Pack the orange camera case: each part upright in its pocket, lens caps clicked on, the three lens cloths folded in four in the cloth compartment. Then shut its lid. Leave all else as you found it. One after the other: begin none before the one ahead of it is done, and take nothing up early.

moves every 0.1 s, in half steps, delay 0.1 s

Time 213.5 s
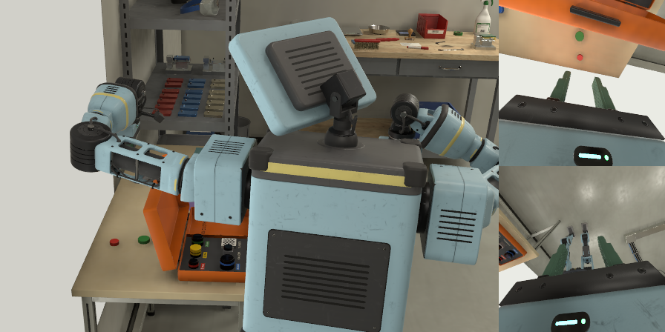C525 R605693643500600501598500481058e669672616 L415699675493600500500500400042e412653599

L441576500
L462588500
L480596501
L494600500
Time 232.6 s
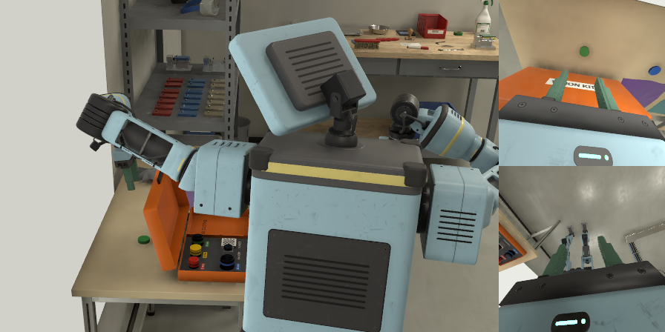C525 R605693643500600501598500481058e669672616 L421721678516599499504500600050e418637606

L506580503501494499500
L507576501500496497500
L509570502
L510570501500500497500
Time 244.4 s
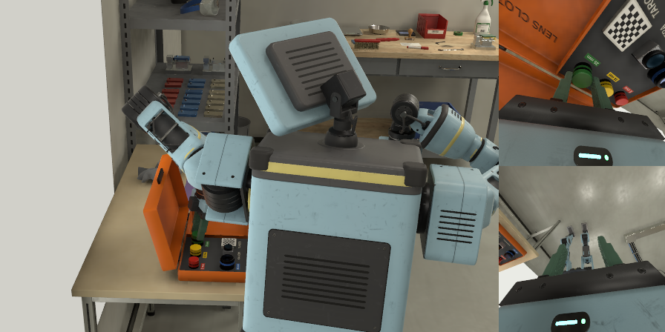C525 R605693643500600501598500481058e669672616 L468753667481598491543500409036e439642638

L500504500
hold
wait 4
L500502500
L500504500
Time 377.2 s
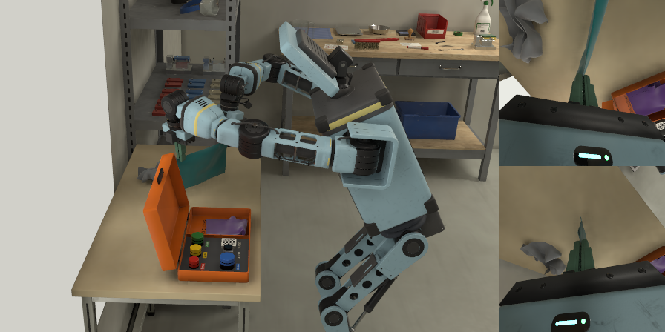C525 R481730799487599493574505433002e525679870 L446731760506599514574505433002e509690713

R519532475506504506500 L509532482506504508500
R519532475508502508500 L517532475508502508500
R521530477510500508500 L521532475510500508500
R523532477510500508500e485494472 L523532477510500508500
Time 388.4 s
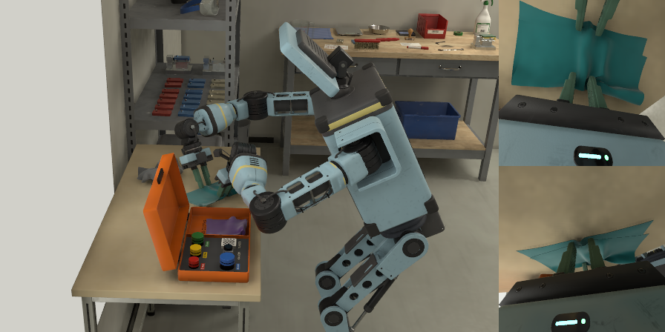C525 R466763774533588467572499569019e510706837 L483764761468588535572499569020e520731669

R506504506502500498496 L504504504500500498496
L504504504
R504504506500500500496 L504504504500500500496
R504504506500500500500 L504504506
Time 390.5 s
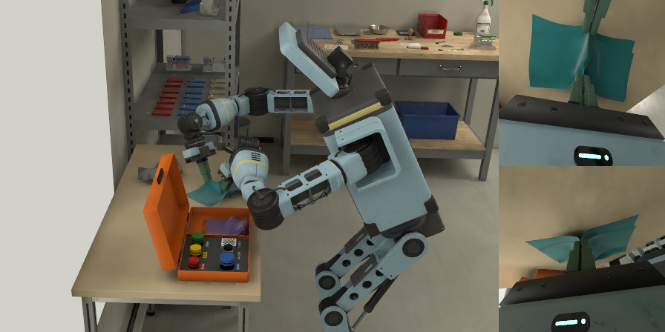C525 R469757776532588466572500569002e511704842 L485758763467588534572500569002e519730671

R500454502500504500500 L500456498500504500500e488470500
R500450502 L500450496
R500448502500504500500e500468506 L500448498500504500500
R500448502500504500500e500466504 L500448498498504500500
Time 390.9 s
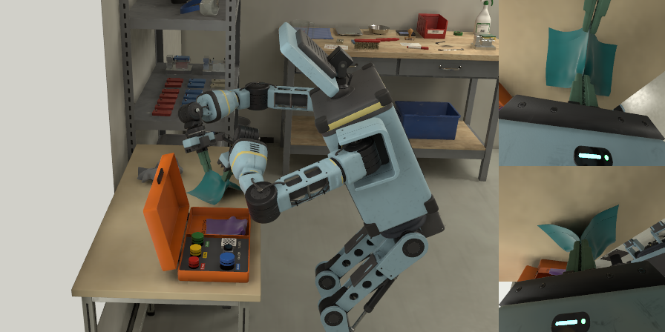C525 R469747776531588465574500568002e511699844 L485748763468588535574500568002e517724671

R500448502500504500500 L500448498500504498500
R500448500500506500500 L500448496500506498500
R500448498500508500500 L500448490500508500500
R502448492500510500500 L499448484498510500500
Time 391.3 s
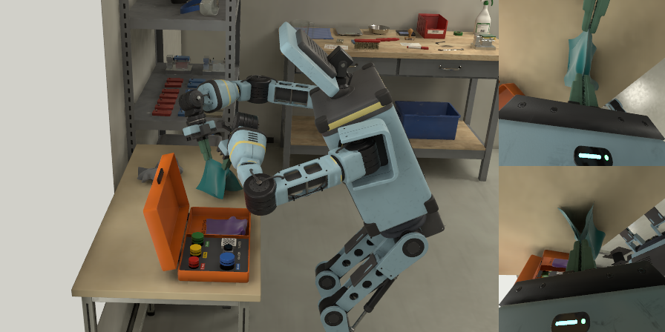C525 R469735776530588464576500564002e512693845 L485737762470588536576500565002e514718671

R505452484498516502500 L499452472498516502500
R509460476498520502500 L497460462498522502500
R511466470498524502500 L496466452498524502500
R513472464498528504500 L494474446496526502500
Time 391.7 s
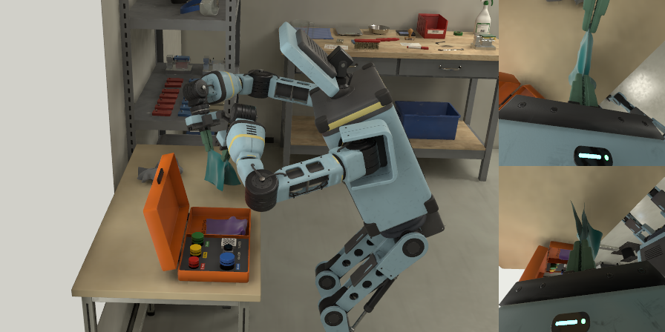C525 R471726772525588460584502555002e513688847 L484727756473588539584502554002e515713667

R513478466498526504500 L494480450496526502500
R509482472498522504500 L497482458498522502500
R505486480498516502500 L497486470498514502500
R504492488500510502500 L497492482498508500500
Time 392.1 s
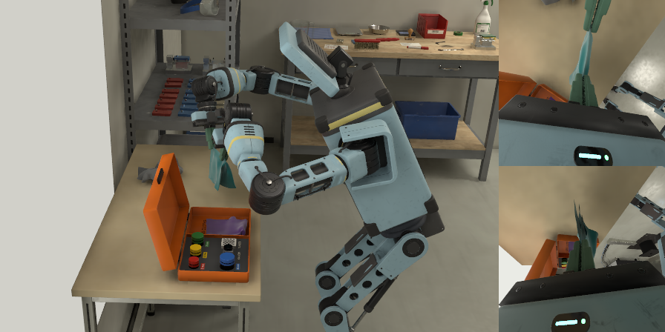C525 R474721765515588455592505540002e514685849 L484723746477588542592505539002e518711659

L498498490498504500500
hold
hold
hold
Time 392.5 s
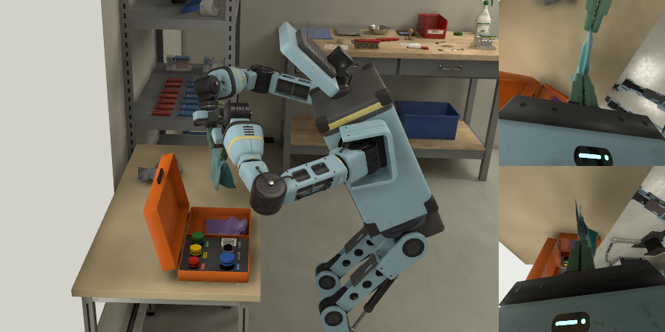C525 R474720764513588455593505537002e514684849 L483722745478588542593506536002e519710657

hold
hold
hold
hold
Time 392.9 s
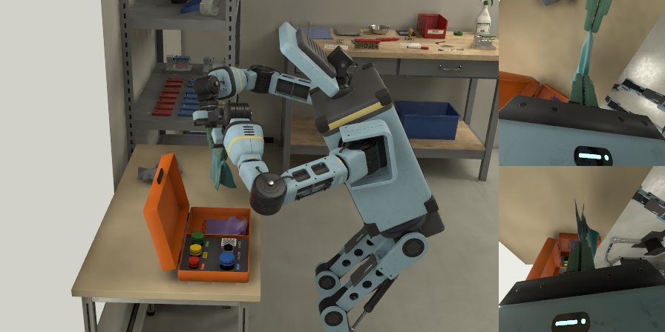C525 R474720764513588455593505537002e514684849 L483722745478588542593506536002e519710657

hold
hold
hold
hold
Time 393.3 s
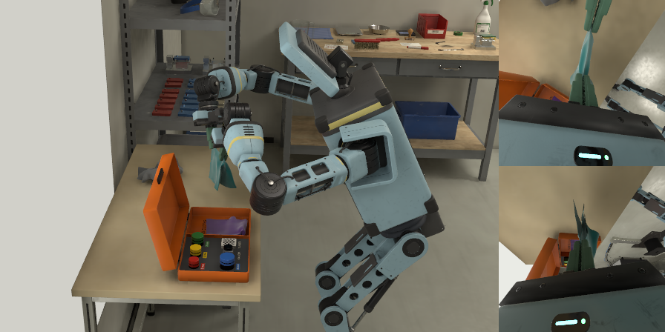C525 R474720764513588455593505537002e514684849 L483722745478588542593506536002e519710657

hold
hold
hold
hold
hold
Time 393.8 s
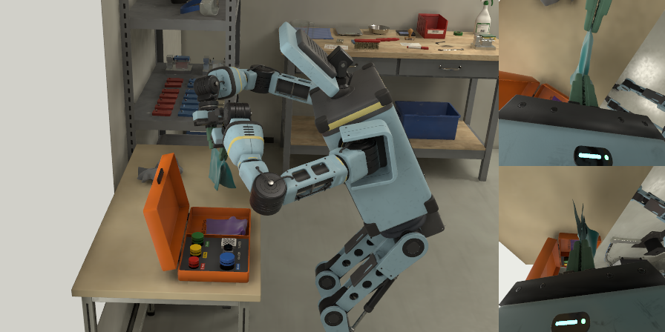C525 R474720764513588455593505537002e514684849 L483722745478588542593506536002e519710657

hold
hold
hold
hold
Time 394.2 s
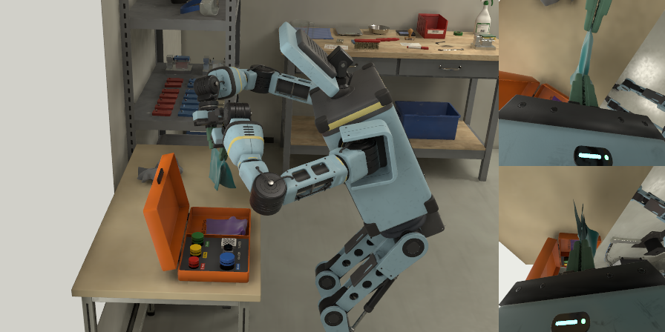C525 R474720764513588455593505537002e514684849 L483722745478588542593506536002e519710657

R498500496500502502500 L500502492498502500500
R498500488500504502500 L497502484498504500500
R497500474500508504500 L493502468498508502500
R497502462498514506500e498486486 L489502454498510504500
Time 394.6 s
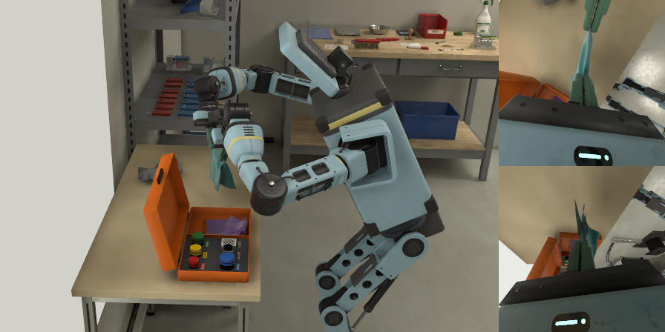C525 R474720763512588454593506536002e514684848 L483722743479588542594506535002e520710656

R496502452498516508500 L484500442498514506500
R496500446498518508500 L484500436496516506500
R496500442498518508500 L482502433496518508500
R496502440500518508500 L482504431496518508500
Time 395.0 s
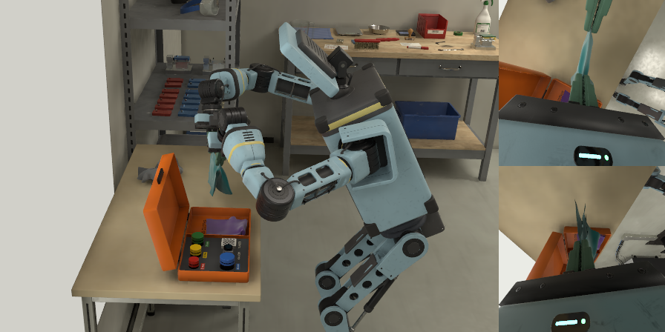C525 R474720752503588452596511525002e513681844 L480722732479587544596511525002e525711649

R494502440500518510500 L480502431498516508500
R492502440498516510500 L480504431498514508500
R490504438498514510500 L480504431496514508500
R488506438500512510500 L478506431496512508500
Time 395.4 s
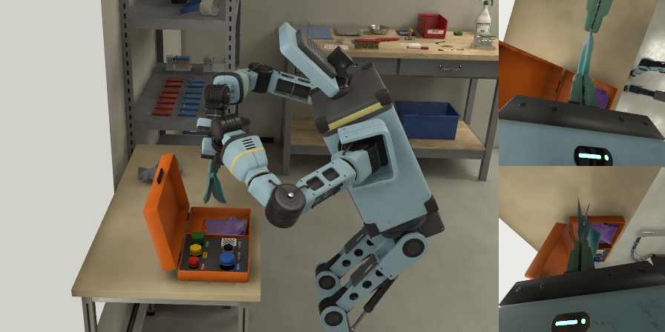C525 R473720739492587451598517513002e512679835 L476722718479586546598517513002e532711641

R486506438500512510500 L478508431498508508500
R484508438500510510500 L478508433498508510500
R482508439500508510500 L478508433498506510500
R482508439500508512500 L476510433498506510500
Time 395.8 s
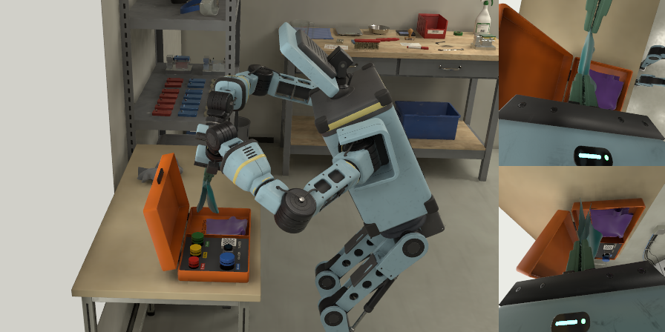C525 R471721727483586452597522506002e511678823 L473723706477586547597523506002e538712635

R484510440500508512500e508492438 L476510435498506510500
R486512448500506510500 L480514441498506508500
R491520468500504506500 L487522460498502506500
R494532488502502504500 L491534482498500504500
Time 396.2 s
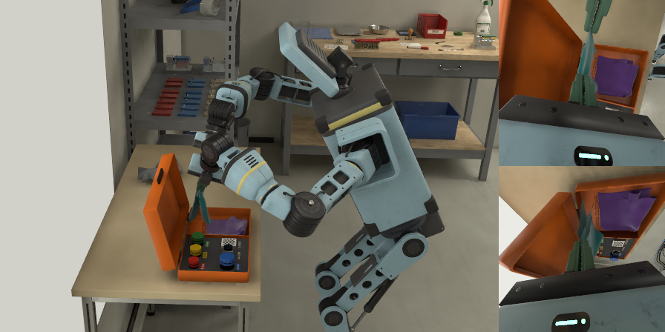C525 R468724713474584453595530500002e513677810 L468725691474584548595530499002e544712631

R498538500 L498538494
R506538504500500504500 L504538496498498502500
R518536503 L516536497
R528532503 L528534495498498502500e531498481
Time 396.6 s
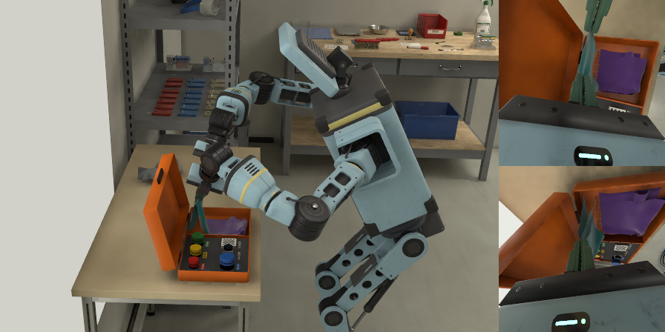C525 R468731711471583453595532499002e512680808 L467732690472583548595532499002e547714629

R534532503502500502500 L534532495498500502500e539494477
R536530503 L534530495498500502500
R536530503 L534532497498498502500
R534530503500500502500 L534532497498498502500
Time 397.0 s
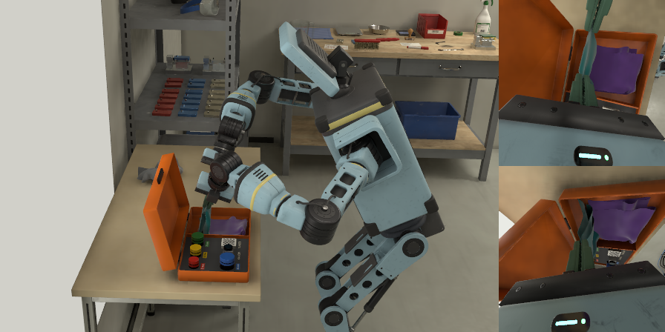C525 R474737711470583453594534500002e512680810 L474739690471583548594534499002e554714625

R536530503 L534530495
R536530503502500502500 L534530495500500502500
R536530503 L536530495
R536532501502502502500 L536530495498498502500
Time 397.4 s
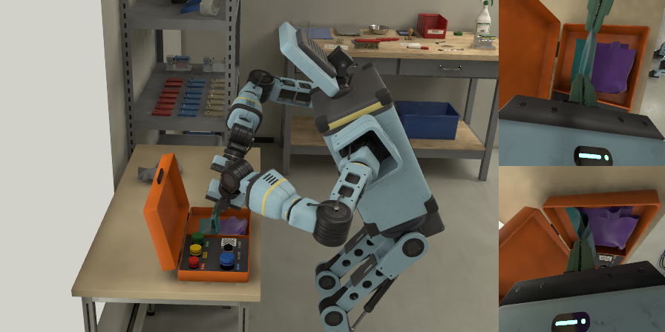C525 R482743711469582453594535499002e512679810 L482745690469582548593536499002e562713621

R538532503 L534530495
R536530503502500502500 L534530495498500502500
R532526503 L530528495
R528524503 L526526495
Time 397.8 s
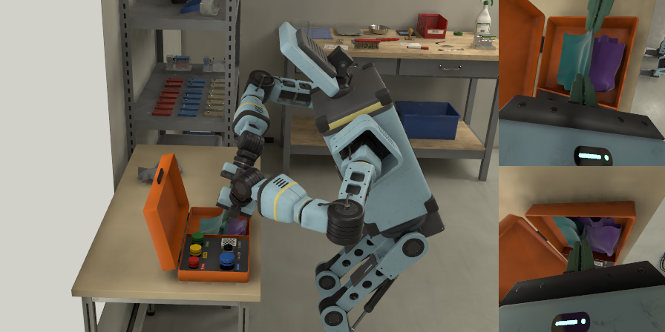C525 R489749711467582453593537499002e512680809 L489751689468582548593537499002e570709618

R524520503e502498492 L522520495498498500500
R520518503 L520516495
R518514501 L516514495
R516512503 L514514496
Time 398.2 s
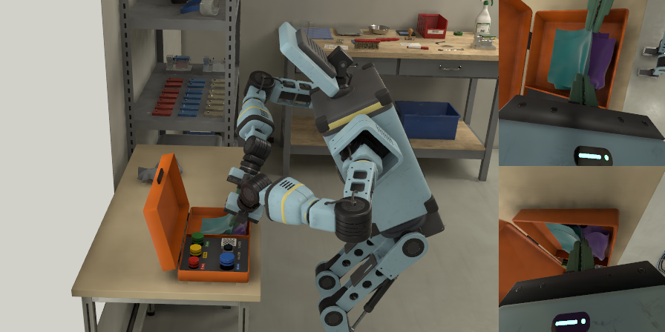C525 R494753710467582453593537499002e512680808 L494755689468582548593537499002e574707617

R512510504 L508510496
R508508504 L506508496
hold
hold
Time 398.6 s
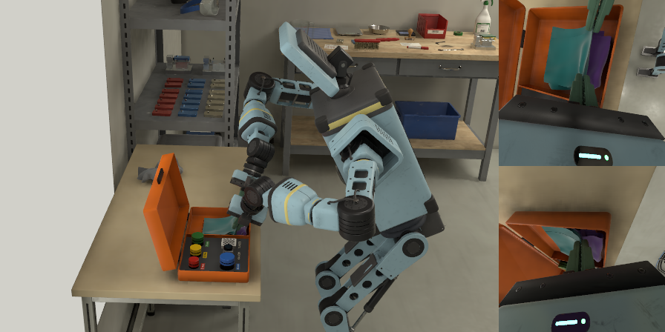C525 R496754710467582453593537499002e512681808 L496756689468582548593537499002e576705617

hold
R504504502 L502504496
R506506502500500498500 L504506496498498496500
R506508504500500496500 L506508496
R504508504502500494518 L504508496498500496518
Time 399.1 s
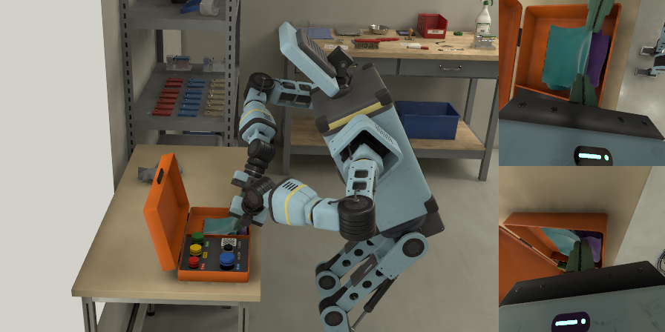C525 R497755710468582453593536499002e512681808 L497757689469582548593536499002e576705617

R502504502 L500504496
R498500500 L496500498
R496498500 L494498500
R494498500 L492498500
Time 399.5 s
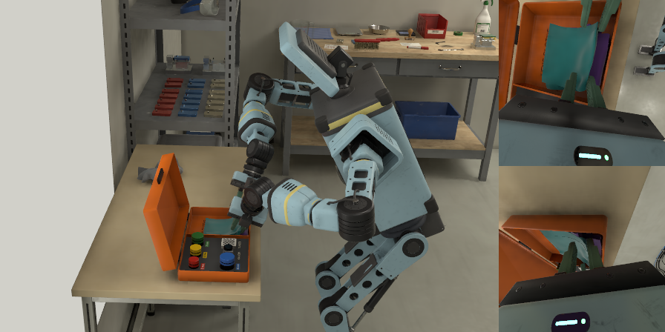C525 R497756711470583454594534499020e512682808 L497758689470583547594535499020e576706617

R494496500 L492498500
R494496500 L494498500
R498494502 L498494498
R502488504 L504488496
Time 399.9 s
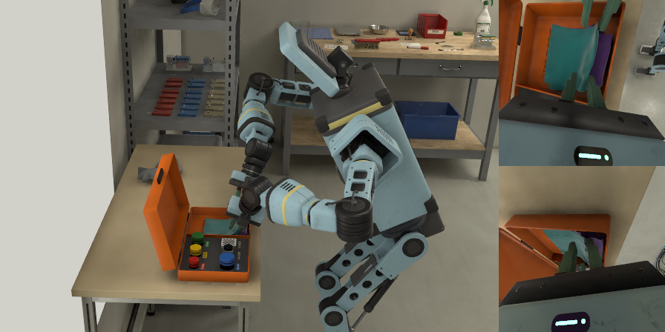C525 R496755711470583454594534500020e512682808 L496757689470583547594535499020e575707617

R506478508 L508478490
R510470514 L510470488
R511464524 L508462486500500498500
R505460536502502500500 L506460490500500496500
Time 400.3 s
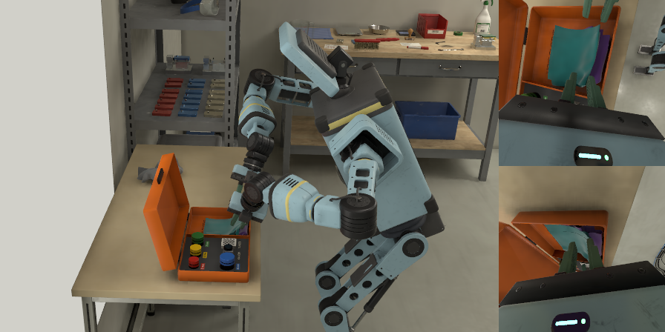C525 R498750713470583454594534500020e512679811 L497752687470583547594534499020e577704616

R490462556504502498500e506462552 L498460498500498490500
R474472577506502498500 L488464508498498486500
R465480589508502498500 L479470517495500484500
R461484591510504498500 L477474521495500484500
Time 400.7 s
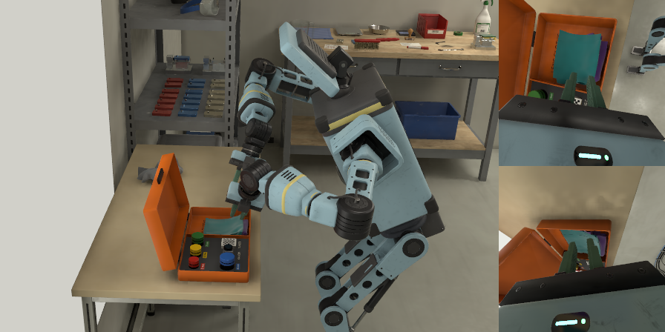C525 R495743724469584456594534499020e513672821 L497744686475585546596529500020e574705617

R459482593510504498500 L477476521495500484500
R459482591510504498500 L481478519495498484500
R459486591510504498500e516490566 L484484515496498488500
R457490591510502498500e518492561 L490492508498500494500
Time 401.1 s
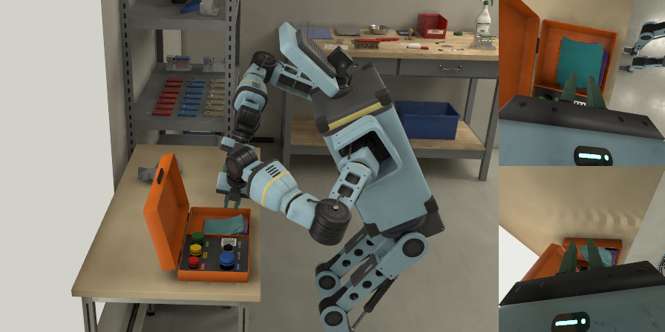C525 R486739744469588463595533499020e515669838 L492739690485589543599517499020e560712622

R453492590508502498500e518498559 L496496504
R449496588508502498503
R447500586508502500500
R443504586506502500500
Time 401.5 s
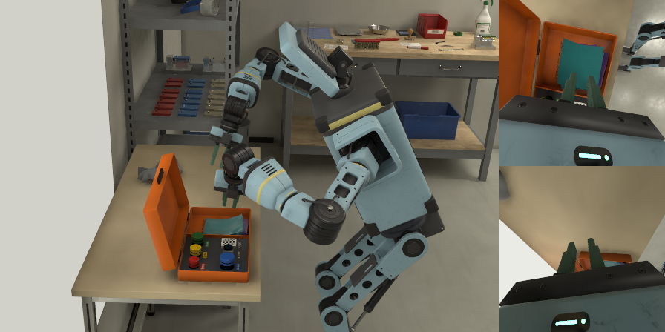C525 R475737765470590469595531500023e518669851 L491738692488590542599514499020e556713624

R441506584504502500500
R441508582504502500505
R441510580506502500500
R439510578
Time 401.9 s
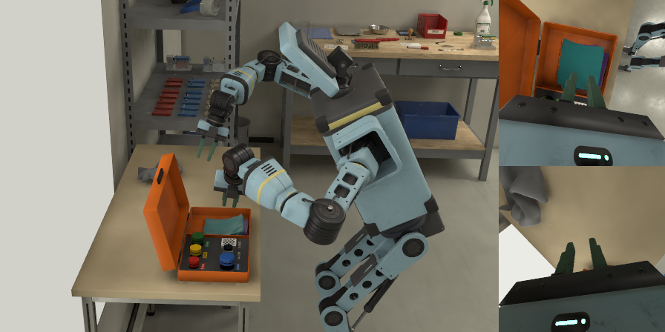C525 R462739783470591473595531499028e521674860 L491738692487590542599514499020e556713624

R442510574504502500500e502516514
R448510568504502500500e502512510
R464506547
R477504531502502500503
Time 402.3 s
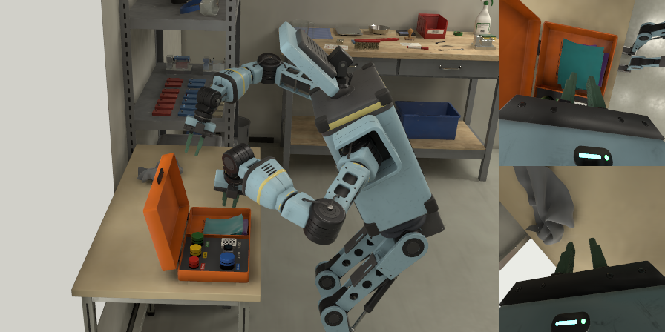C525 R450741798470592475595530499028e521678864 L491738692487590542599514499020e556713624

R488500514
hold
hold
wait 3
R496500502502496500500
